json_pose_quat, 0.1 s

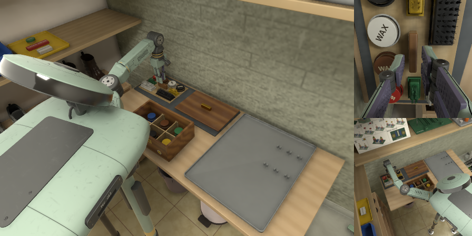R 848 157 80, 0 0 -100, -95 30 0, 24. Base. Camera -162 -470 864, 64 35 -69, 41 -91 -8
{"arm": {"position": [0.848, 0.157, 0.080], "rotation": [0.001, 0.593, -0.805, 0.002], "gripper": 0.024}, "base": [0.000, 0.000, 0.000]}

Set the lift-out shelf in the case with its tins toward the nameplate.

{"arm": {"position": [0.848, 0.157, 0.077], "rotation": [0.001, 0.593, -0.805, 0.001]}}
